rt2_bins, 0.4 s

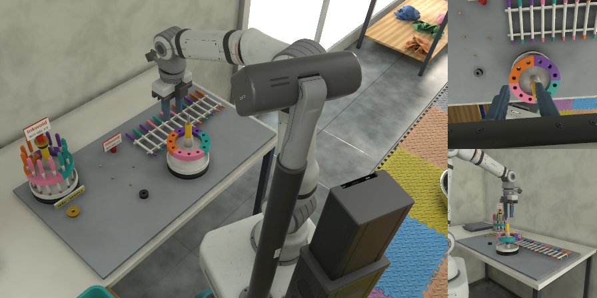R 435 175 228, 0 0 -100, 42 -91 0, 39. Base. Camera -464 499 1033, 62 -35 -70, -43 -90 6

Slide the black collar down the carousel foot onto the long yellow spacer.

0 124 180 78 127 128 128 153 128 128 128
